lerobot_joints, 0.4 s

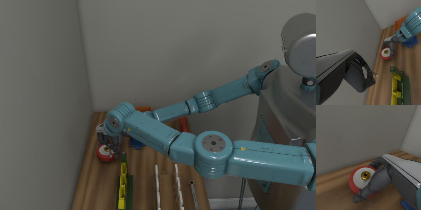R joints 53 23 -50 64 12 -47 101, 701 -214 908, 45 44 -78, 70 -72 0, 94, tips 15 -10 124, 21 99 125, 4 100 125. L joints 94 -4 -80 34 85 -57 -8, 657 -34 1076, 0 0 -100, -73 69 0, 2, tips 18 -34 106, 18 -58 107, 7 -45 63. Torso joints 358. Base. Camera 489 728 1745, 0 -84 -54, -100 0 0
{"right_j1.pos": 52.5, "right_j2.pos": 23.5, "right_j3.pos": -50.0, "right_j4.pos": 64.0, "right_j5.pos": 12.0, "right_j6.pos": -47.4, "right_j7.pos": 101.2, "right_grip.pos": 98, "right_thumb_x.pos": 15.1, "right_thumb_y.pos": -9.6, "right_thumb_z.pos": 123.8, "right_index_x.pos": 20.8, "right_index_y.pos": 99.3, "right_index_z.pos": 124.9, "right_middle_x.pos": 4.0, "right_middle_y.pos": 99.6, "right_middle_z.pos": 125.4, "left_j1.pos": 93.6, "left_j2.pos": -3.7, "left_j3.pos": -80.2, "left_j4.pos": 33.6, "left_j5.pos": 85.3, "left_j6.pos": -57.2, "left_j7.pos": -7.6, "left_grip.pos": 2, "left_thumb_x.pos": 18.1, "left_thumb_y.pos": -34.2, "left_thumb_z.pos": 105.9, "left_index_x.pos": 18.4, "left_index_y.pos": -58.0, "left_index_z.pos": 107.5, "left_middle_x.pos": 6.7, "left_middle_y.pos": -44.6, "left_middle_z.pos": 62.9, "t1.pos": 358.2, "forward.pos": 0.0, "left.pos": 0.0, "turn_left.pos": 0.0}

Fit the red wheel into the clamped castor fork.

{"right_j1.pos": 55.5, "right_j2.pos": 26.3, "right_j3.pos": -49.2, "right_j4.pos": 71.7, "right_j5.pos": 15.8, "right_j6.pos": -55.1, "right_j7.pos": 99.4, "right_grip.pos": 83, "right_thumb_x.pos": 16.0, "right_thumb_y.pos": 20.5, "right_thumb_z.pos": 127.7, "right_index_x.pos": 20.3, "right_index_y.pos": 79.9, "right_index_z.pos": 126.6, "right_middle_x.pos": 4.3, "right_middle_y.pos": 88.0, "right_middle_z.pos": 125.5, "left_j1.pos": 93.6, "left_j2.pos": -3.6, "left_j3.pos": -80.3, "left_j4.pos": 33.9, "left_j5.pos": 85.3, "left_j6.pos": -57.2, "left_j7.pos": -7.4, "left_grip.pos": 0, "left_thumb_x.pos": 18.7, "left_thumb_y.pos": -38.5, "left_thumb_z.pos": 103.8, "left_index_x.pos": 19.3, "left_index_y.pos": -52.5, "left_index_z.pos": 104.6, "left_middle_x.pos": 6.7, "left_middle_y.pos": -44.6, "left_middle_z.pos": 62.8, "t1.pos": 358.3, "forward.pos": 0.0, "left.pos": -0.1, "turn_left.pos": 0.0}
